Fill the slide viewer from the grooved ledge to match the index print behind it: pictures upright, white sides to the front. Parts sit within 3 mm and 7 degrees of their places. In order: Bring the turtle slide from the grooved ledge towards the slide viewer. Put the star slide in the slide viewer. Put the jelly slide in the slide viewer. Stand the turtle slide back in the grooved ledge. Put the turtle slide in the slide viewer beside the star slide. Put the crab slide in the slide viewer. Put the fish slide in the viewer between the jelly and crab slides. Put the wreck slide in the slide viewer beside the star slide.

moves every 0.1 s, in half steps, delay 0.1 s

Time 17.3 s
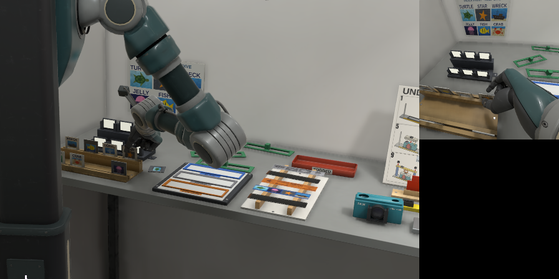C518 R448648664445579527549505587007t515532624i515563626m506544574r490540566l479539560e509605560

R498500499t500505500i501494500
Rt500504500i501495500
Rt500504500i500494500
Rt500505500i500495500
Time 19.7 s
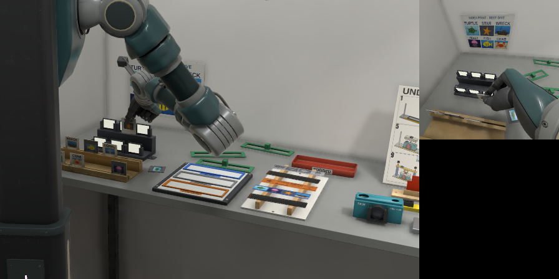C518 R446629680445579527549504587000t515538624i517550625m506545563r490543556l478541551e508604576

R481476588e464498581
R482482589
R483492582
R484500571
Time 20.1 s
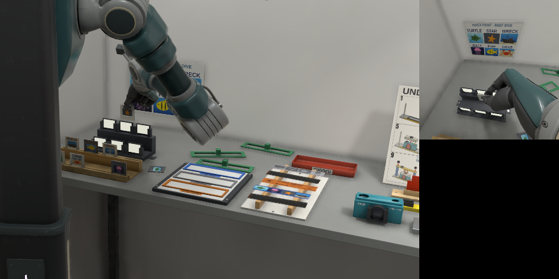C518 R442625700445579526549505587000t515538624i517550625m506545563r490543556l478541551e501604593

R488508549
R494512528
R497512510
R499508502
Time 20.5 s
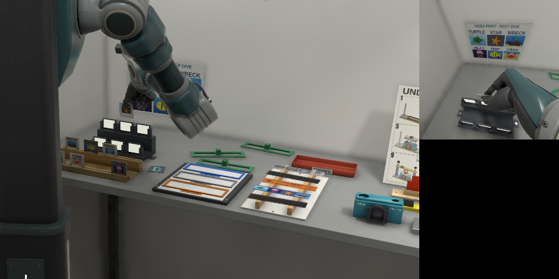C518 R440627709445579526549505587000t515538624i517550625m506545563r490543556l478541551e494603602

R498506499t503514495i501495497
hold
R497500498
hold
hold
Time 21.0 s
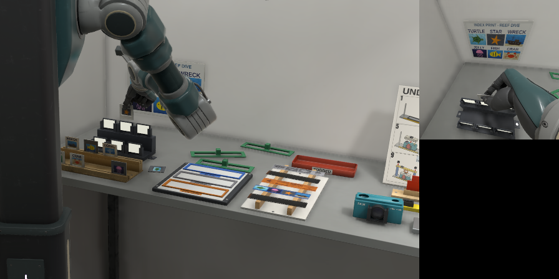C518 R440629710445579527549504587000t515538624i517550625m506545563r490543556l478541551e493603602

hold
R497500498
R497504498499498502500
R495508496496498502500
R497508498
R495508496499500502500
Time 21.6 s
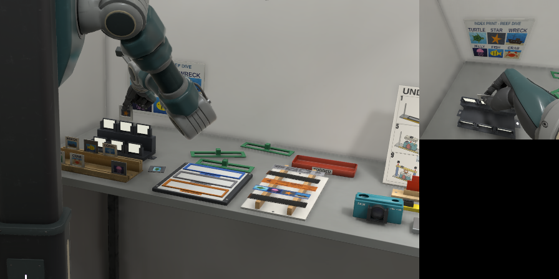C518 R440630709445579525548506587000t515538624i517550625m506545563r490543556l478541551e493603602

R497510498
R498510499
R498510499
R498510499
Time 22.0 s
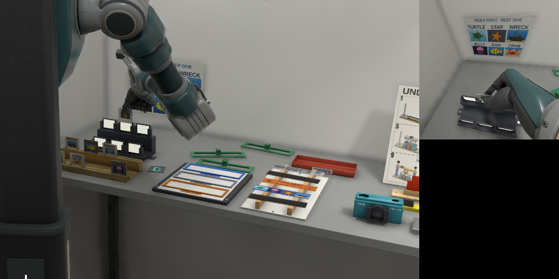C518 R439632709444579525548507587000t515538624i517550625m506545563r490543556l478541551e493604601

R498510496
R498508496
R497508498
R498510499
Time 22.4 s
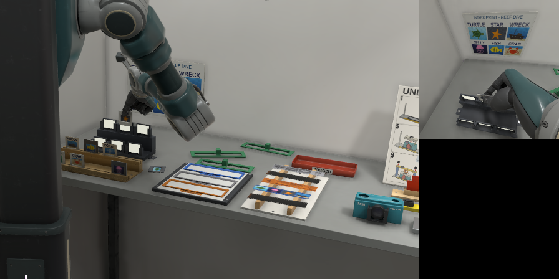C518 R439634709444579525548507587000t515538624i517550625m506545563r490543556l478541551e492604601

R500510497
R500510497
R498510499
R497510498
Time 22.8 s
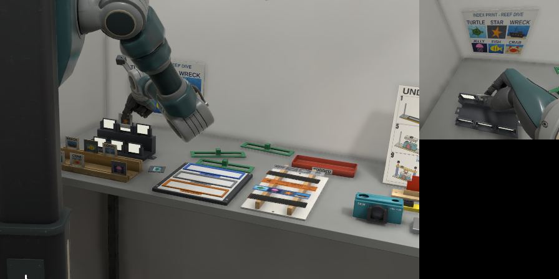C518 R439636709444579525548507587000t515538624i517550625m506545563r490543556l478541551e492605600

R497508498
R497508498
R498508499
R498508499
